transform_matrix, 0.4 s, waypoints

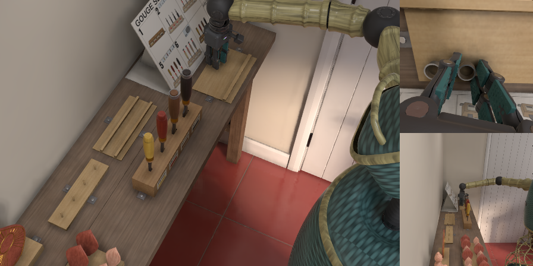R 870 -364 26, 0 0 -100, -12 99 0, 28. Base. Camera -61 630 1497, 41 -41 -81, -68 -74 3
matrix: -0.993 -0.121 0.000 0.870 -0.121 0.993 0.005 -0.364 0.000 0.005 -1.000 0.026; gripper: 0.028
base: 0.000 0.000 0.000

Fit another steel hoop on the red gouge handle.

matrix: -0.992 -0.128 -0.006 0.870 -0.128 0.992 -0.002 -0.362 0.006 -0.001 -1.000 0.036; gripper: 0.000
